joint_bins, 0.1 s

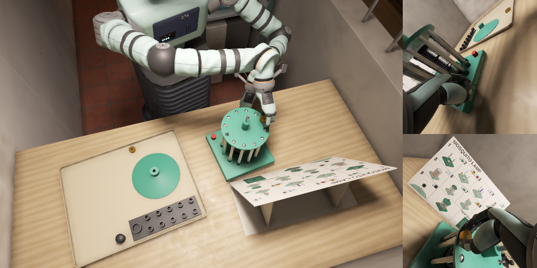R joints 119 16 -88 64 106 -103 125, 589 86 205, 0 -1 -100, 95 -32 0, 17, tips 12 24 104, 20 52 106, 5 55 106. L joints 42 47 -35 122 73 -83 41, 465 104 35, 3 -4 -100, -70 71 -5, 0, tips 28 -66 80, 24 -92 102, 4 -34 54. Torso joints 190. Base. Camera 905 -325 1000, -41 22 -89, 49 87 -1

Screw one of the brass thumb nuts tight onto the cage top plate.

128 128 128 128 128 127 129 10 128 126 129 128 129 128 128 130 129 128 128 128 128 128 128 128 0 128 128 128 128 128 128 128 128 128 128 128 128 128
